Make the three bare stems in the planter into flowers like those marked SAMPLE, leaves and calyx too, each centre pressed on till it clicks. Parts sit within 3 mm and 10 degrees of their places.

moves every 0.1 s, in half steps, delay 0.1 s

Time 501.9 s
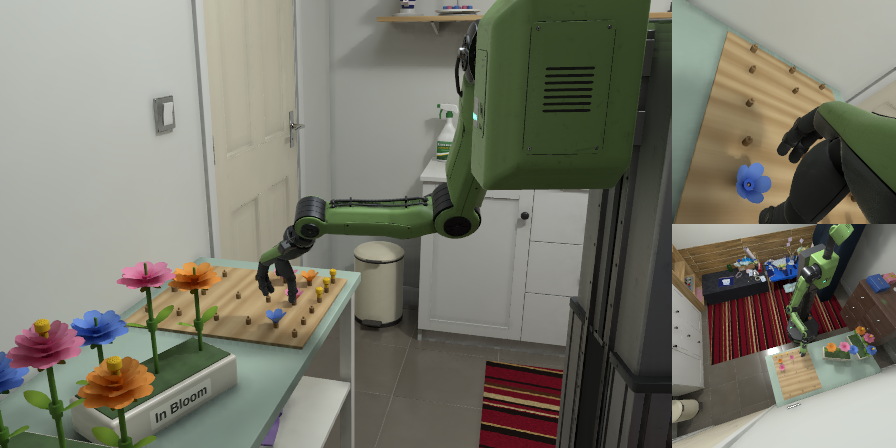C517 R466637557506600507423500564058t515510625i524583625m506583625r490540566e560583533

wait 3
R507496507500500500500
hold
R507496507
R505496505
hold
hold
R502504504
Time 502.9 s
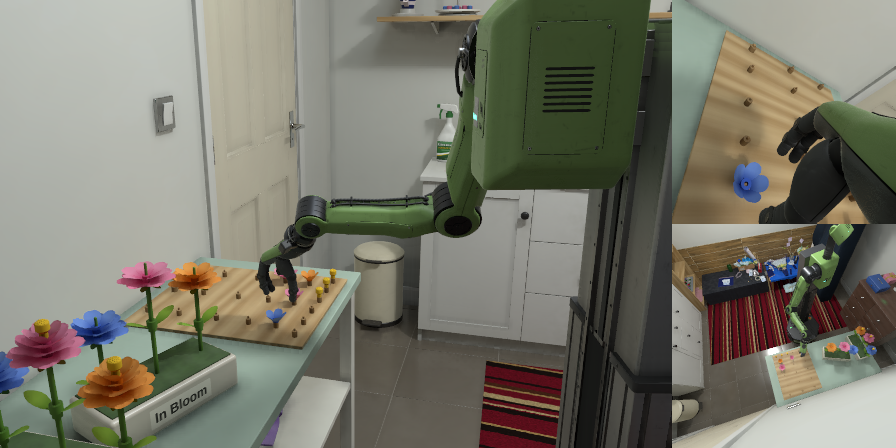C517 R467637557506600507423500564058t515510625i524583625m506583625r490540566e561583533

R498514500498496500500
R494522499498494502500
R494528497498492502500
R496528497498492502500
R498526496498492500500
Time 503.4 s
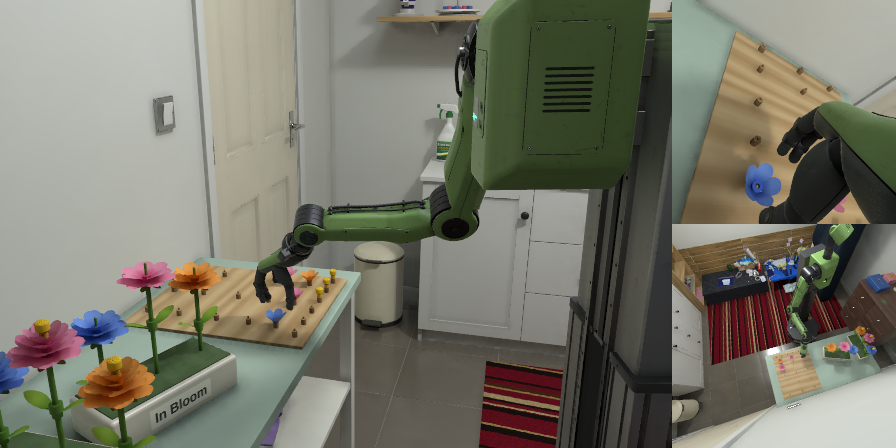C517 R464643556505600506420500560058t515510625i524583625m506583625r490540566e559584531

R500522500
R502518502500496500500
R504516503500496502500
R504516501
R506516503500498500500
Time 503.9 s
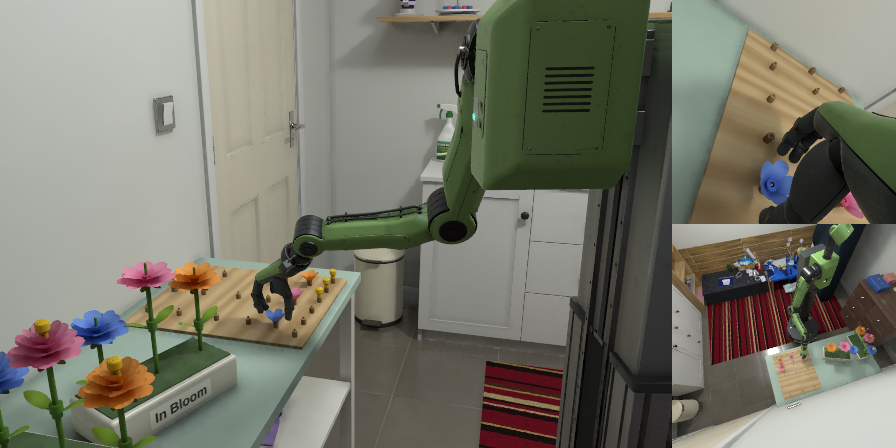C517 R464647555504600506418500557058t515510625i524583625m506583625r490540566e558584529

R504512503500498500500
R502506504
hold
hold
Rt500504500i500496500m500496500
Rt500512500i500488500m500488500
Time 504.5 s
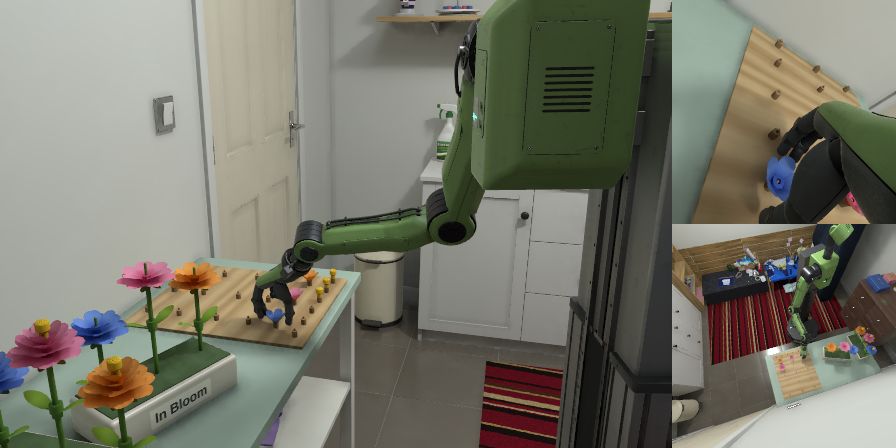C517 R464650555504600506417500557058t515510625i524583625m506583625r490540566e557585528

Rt500503500i500499500m500498500r500500499
R504500503t500501500i500498500m500498500r500499500
Rt500503500i500496500m500496500r500500501
Rt500504500i500495500m500495500r500500501
Rt500505500i500495500m500495500
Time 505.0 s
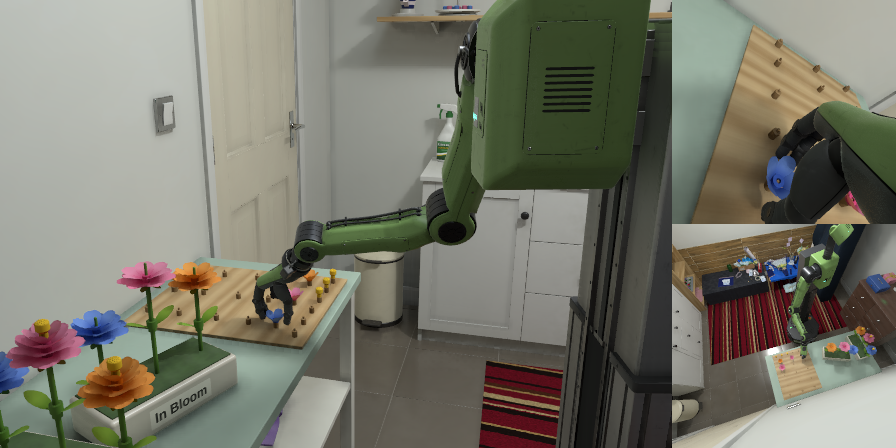C517 R464650555504600506418500557042t515518625i524575626m506575626r490540566e557585528

Rr500500499
R504496503t500503499m500498499r500500498
R504492503t500501500m500500499r500500499
R504488503500502500500r500500501
R504486503m500501500r500500501
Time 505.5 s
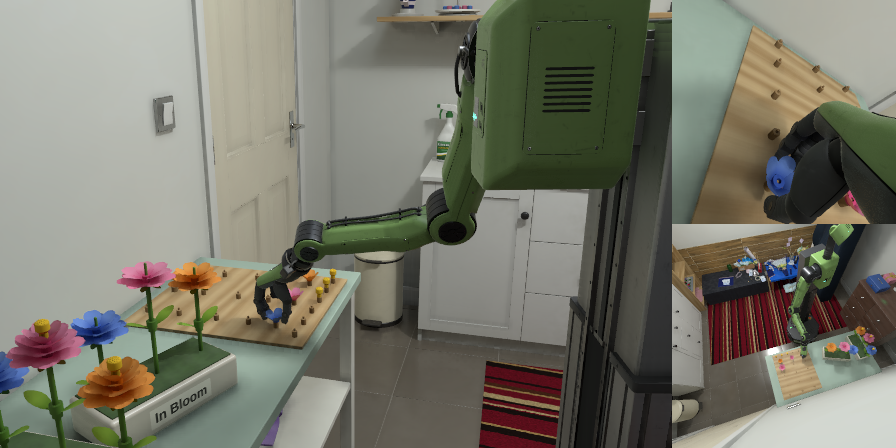C517 R464649555504600506418500557035t515522624i524571626m506571625r490540565e557585529

R504484503500502500500m500500501
R504480503500504500500
R502472504500504500500
R500460504500506500500
R496448500500506500500
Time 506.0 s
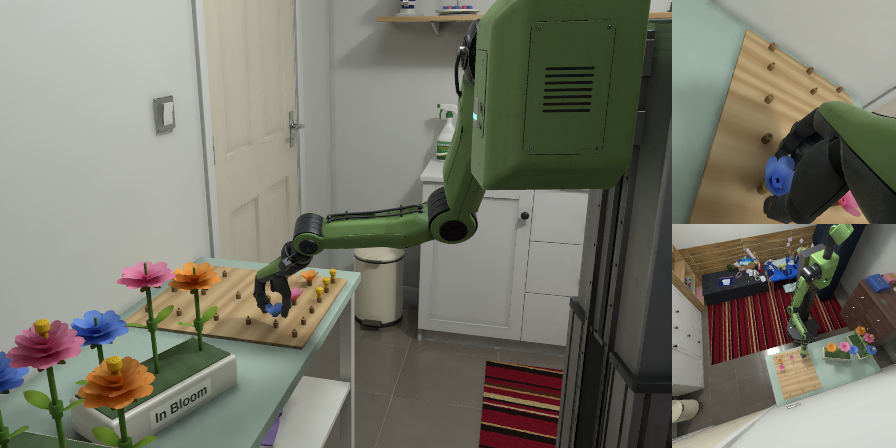C517 R464645555504600506419500559035t515522625i524571626m506572626r490540566e558584530

R478436489
R461428475500498500500
R447424464500490500500
R443422461500486500500
R445418461500486500500
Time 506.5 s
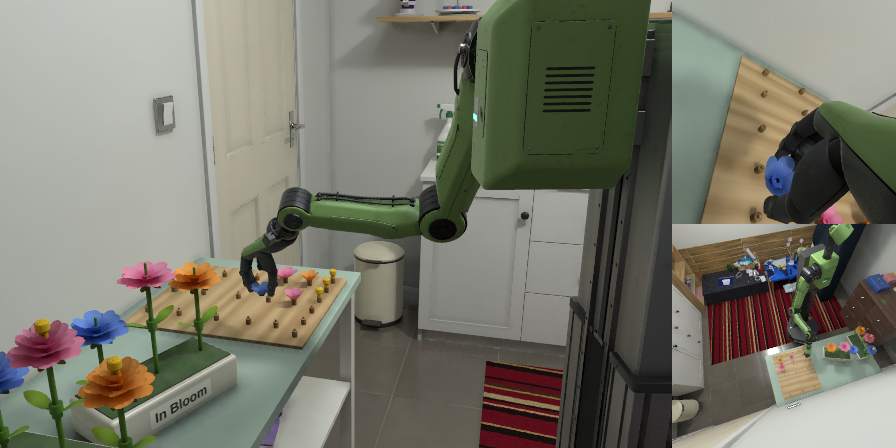C517 R456629550504600506419500559035t515522625i524571626m506572626r490540566e552583529

R449416460498486500500
R453414460500484500500
R456412457500484500500
R461410459500484500500
R465410458498484500500
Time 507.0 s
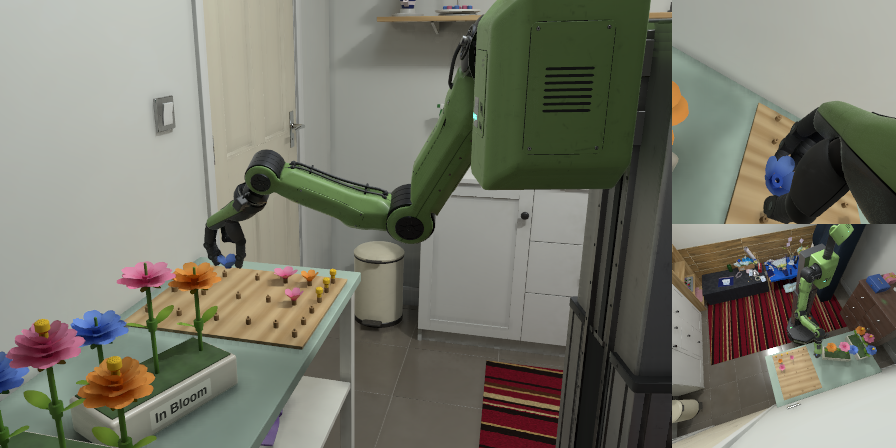C517 R440606537503600507411500546035t515522625i524571626m506572626r490540566e533580521

R464414454500480500500
R461422446500476500500
R452440435500472500500
R443460429498468500500
R438482421500466500500
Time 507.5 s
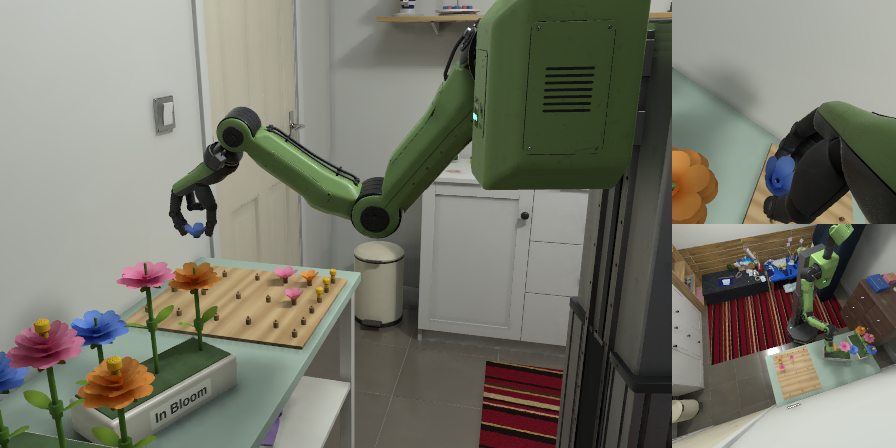C517 R428587522502600507404500527035t515522625i524571626m506572626r490540566e516573510

R439494415500464500500
R445498412500466502500
R453496413500470502500
R464496422500474502500
R473496433500478500500
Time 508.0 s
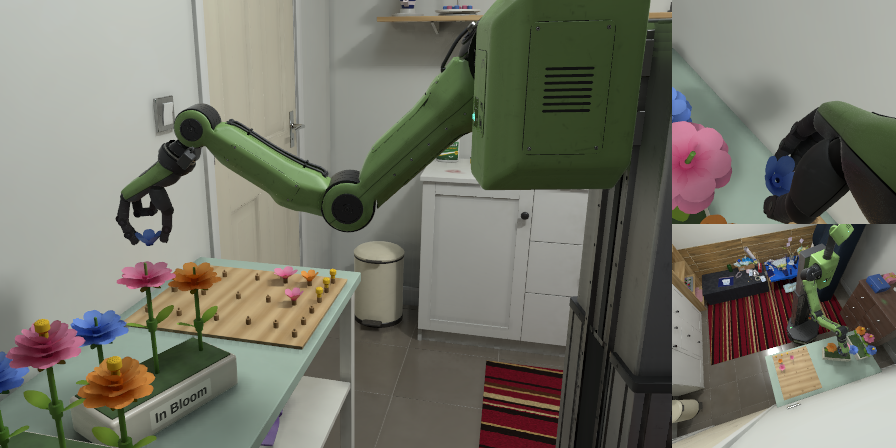C517 R414585502500600508400500500035t515522625i524571626m506572626r490540566e507567499

R484498450500486500500
R491496463498490502500
R500500480
hold
R504500498500500500500
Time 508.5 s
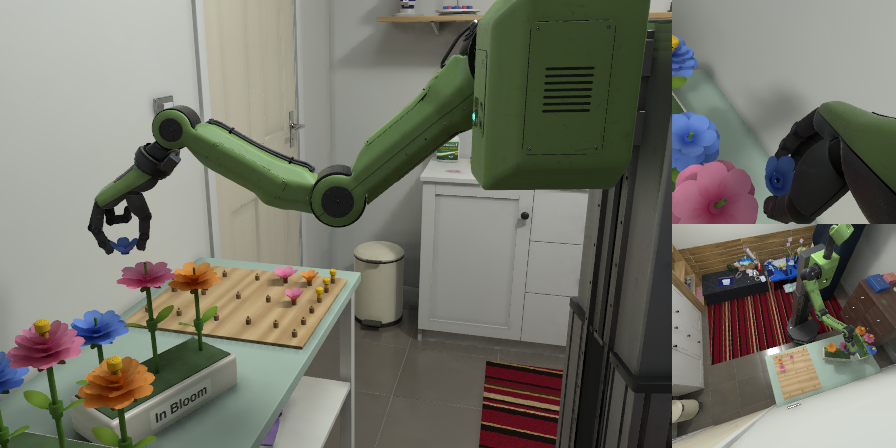C517 R409585491499600507401500488035t515522625i524571626m506572626r490540566e504564492

hold
hold
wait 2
R506500497
R505502493
hold
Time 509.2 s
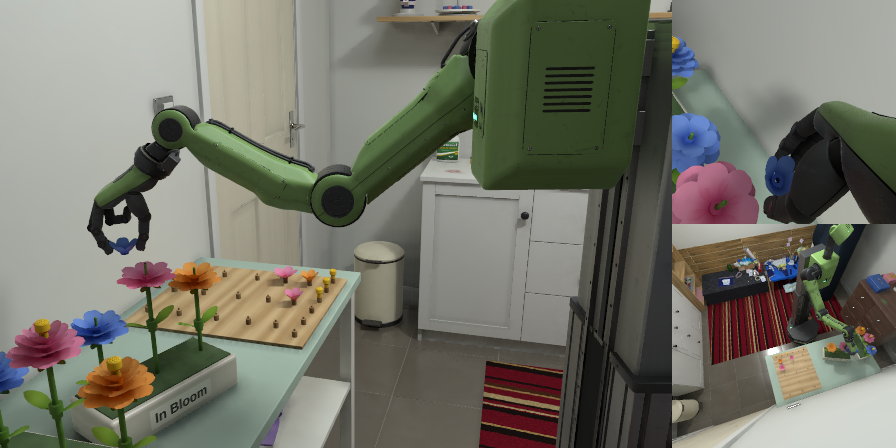C517 R409585491499600507401500487035t515522625i524571626m506572626r490540566e504564492

R503502496500500500500
hold
hold
hold
B500500507
B500500522
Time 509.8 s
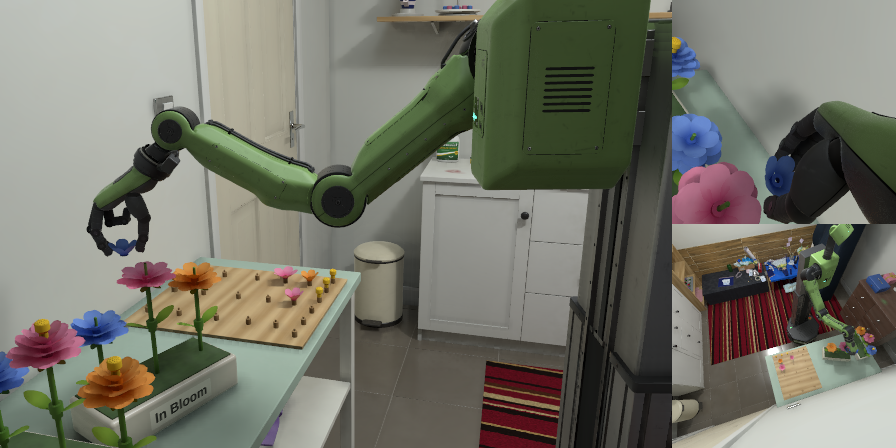C517 R408585490499600507401500487035t515522625i524571626m506572626r490540566e504564492

R503500496 B500500539
R503500492 B500500545
B500500538
B499500521
hold
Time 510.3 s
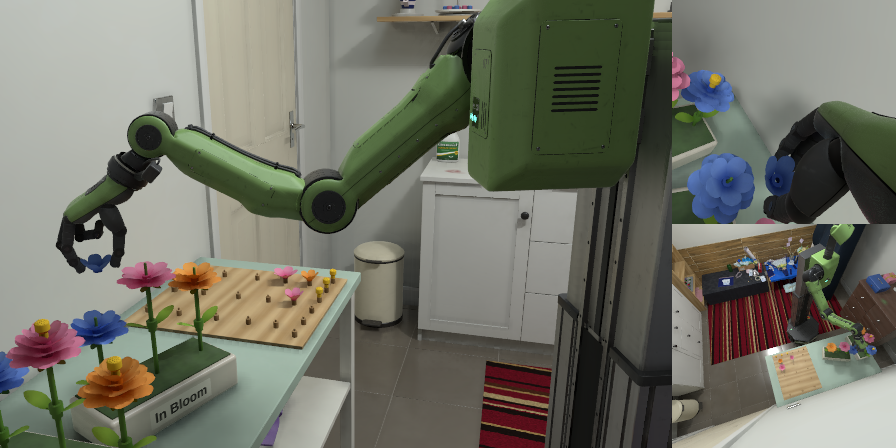C517 R404585471498600506403500475035t515522625i524571626m506572626r490540566e499563482

R509498479
hold
hold
hold
hold
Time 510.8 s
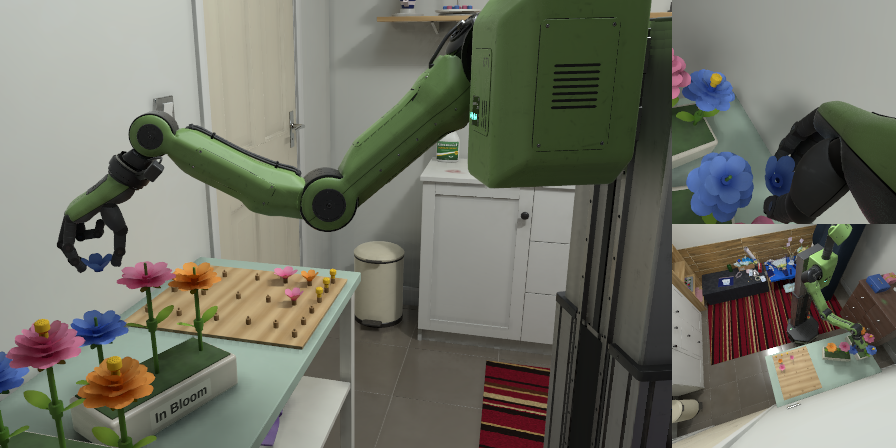C517 R404585472498600506403500475035t515522625i524571626m506572626r490540566e499563482

R510500470
hold
hold
hold
hold
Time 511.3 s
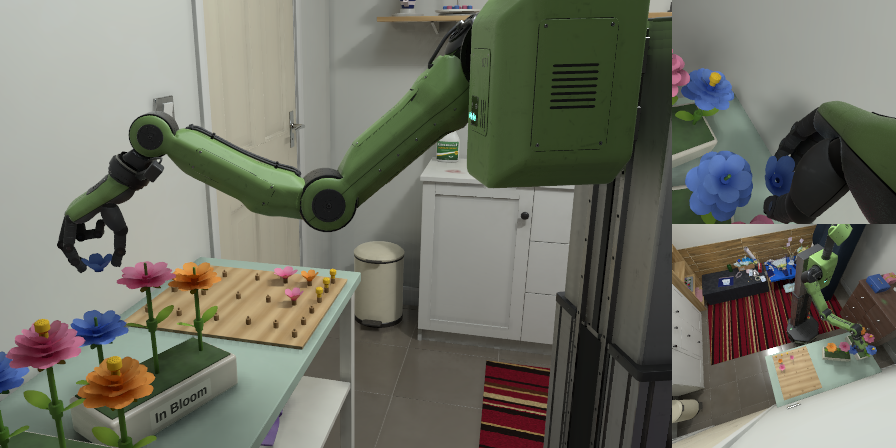C517 R404585473498600506403500475035t515522625i524571626m506572626r490540566e499563482

R510500469
hold
B501500500
B503500500
B504500500
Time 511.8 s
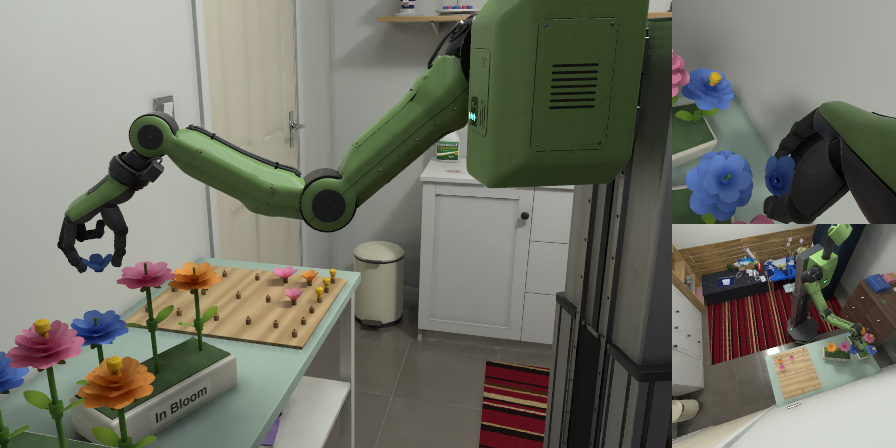C517 R404585472498600506403500475035t515522625i524571626m506572626r490540566e499563482

B506500500
B507500501
B508500501
B509500501
B511500499
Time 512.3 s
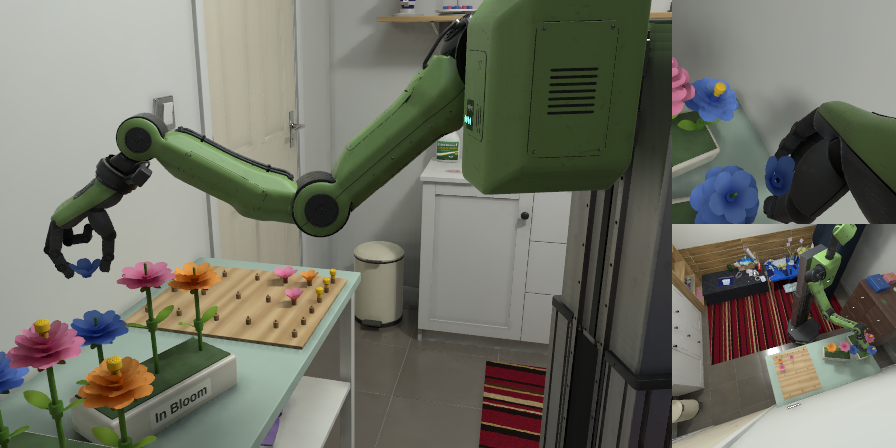C517 R401585467498600507403500475035t515522625i524571626m506572626r490540566e495564481

B512500499
B512500499
B511500500
B511500500
B510500500
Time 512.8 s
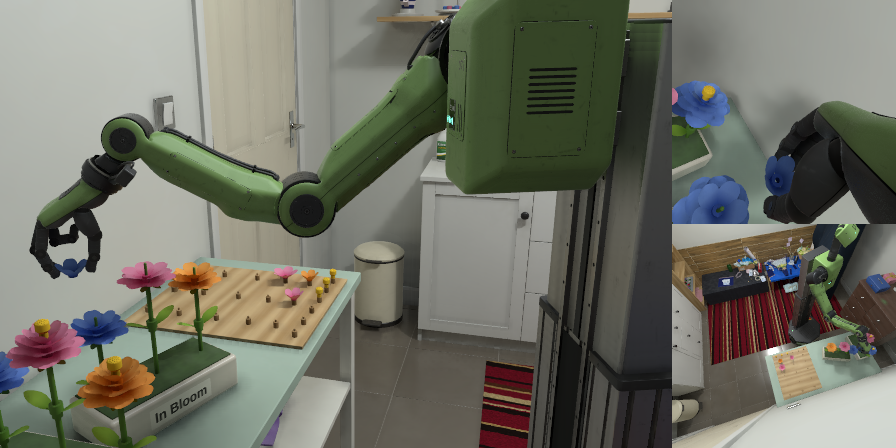C517 R396585467498600507403500475035t515522625i524571626m506572626r490540566e491564481

B510500500
B509500500
B508500501
B506500500
B504500500
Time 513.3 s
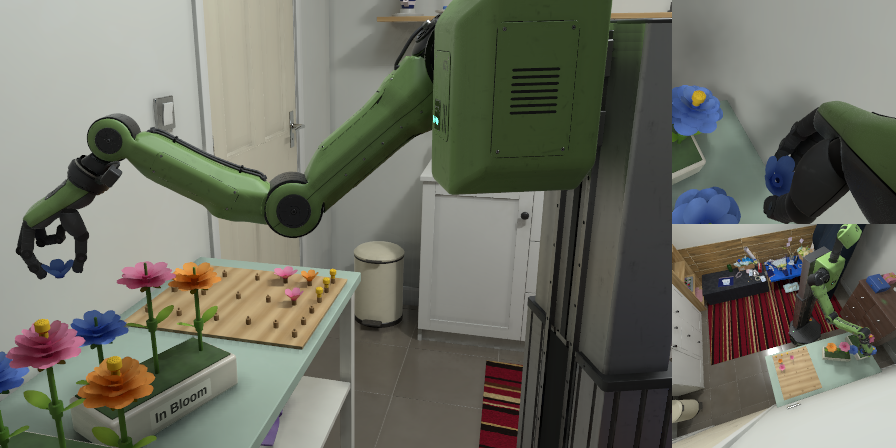C517 R391585466498600507403500475035t515522625i524571626m506572626r490540566e486564480

B503500499
hold
hold
B501500499
B503500499
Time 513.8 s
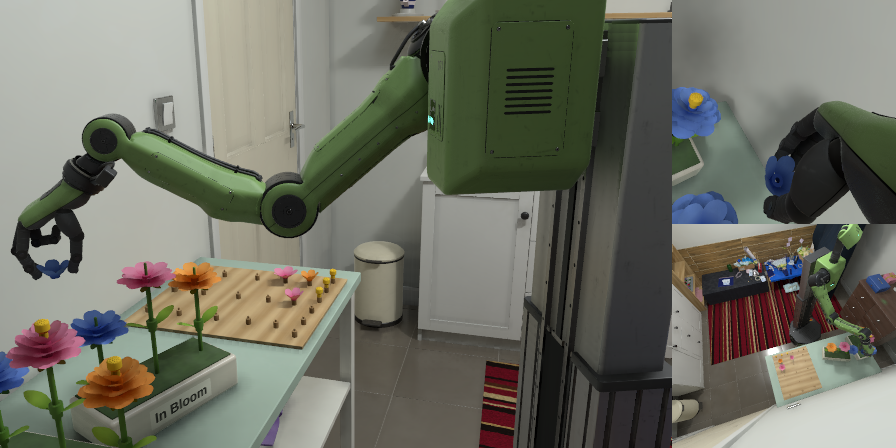C517 R390585466498600507403500475035t515522625i524571626m506572626r490540566e484564480

B505500499
B506500499
B508500500
B509500500
B510500500
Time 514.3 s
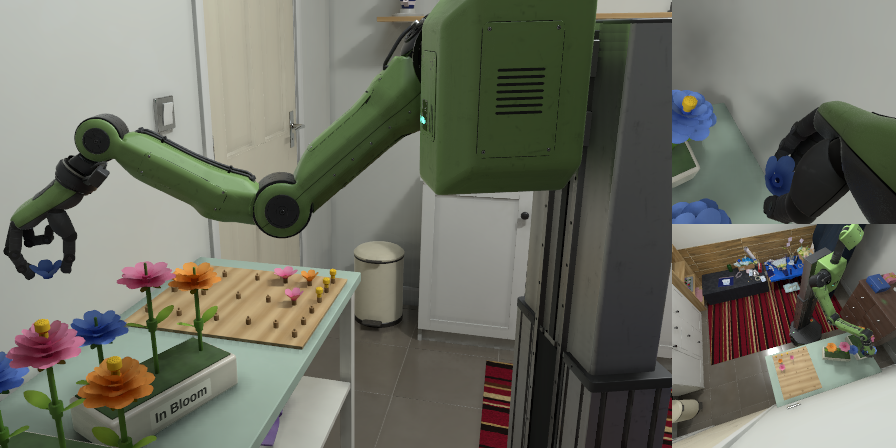C517 R386585466498600507403500475035t515522625i524571626m506572626r490540566e480564480

B511500500
B512500502
B512500503
B510500503
B509500502
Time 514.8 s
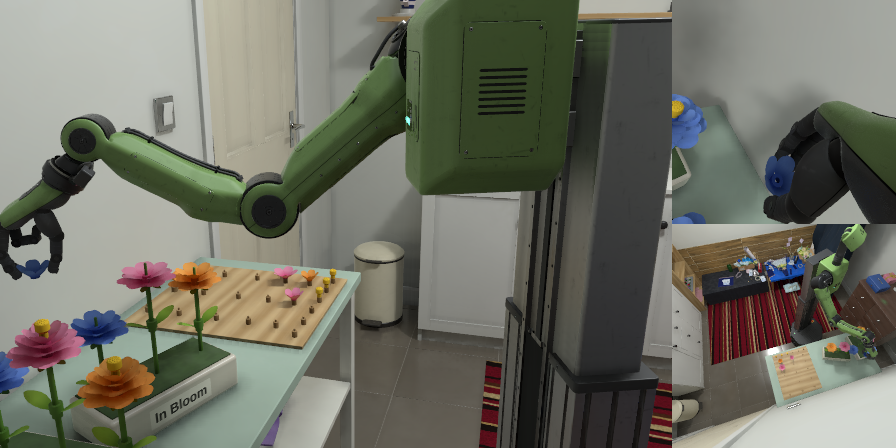C517 R381585466498600507403500475035t515522625i524571626m506572626r490540566e475564479

B507500501
B506500501
hold
hold
hold
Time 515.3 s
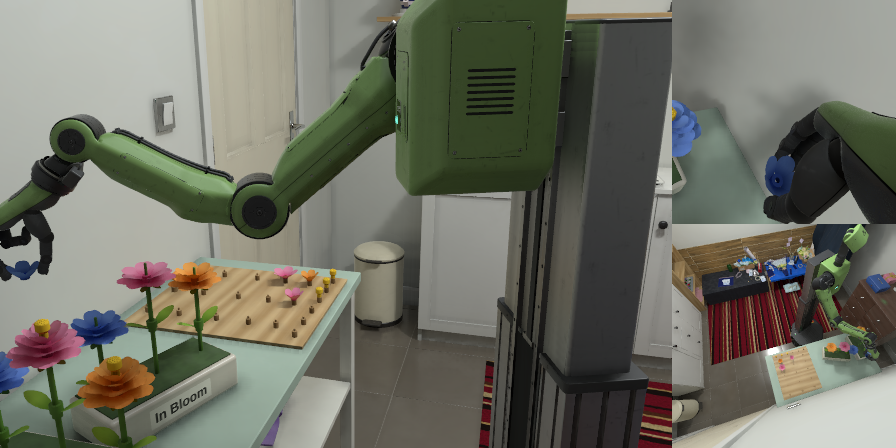C517 R378585465498600507403500475035t515522625i524571626m506572626r490540566e473564479

hold
R508500499
hold
R508502499
R514502498
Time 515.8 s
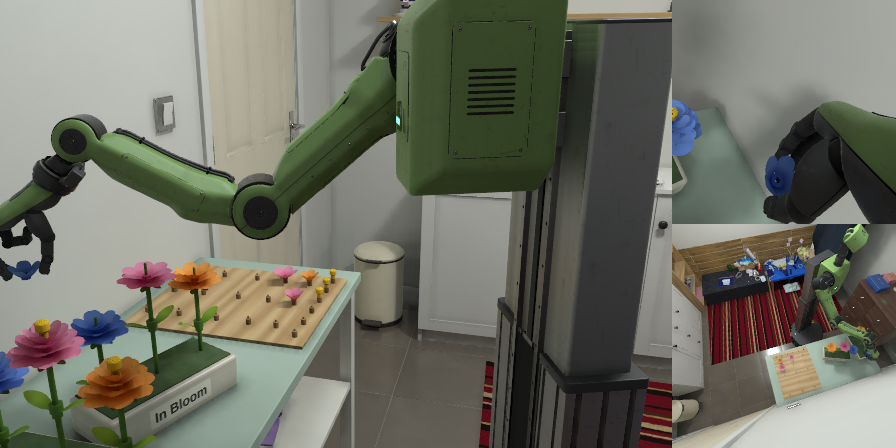C517 R379585465498600507403500475035t515522625i524571626m506572626r490540566e473564479

R524504501
R532506502500500498500
R543508505500502498500
R555510505498502498500
R561510506498502498500
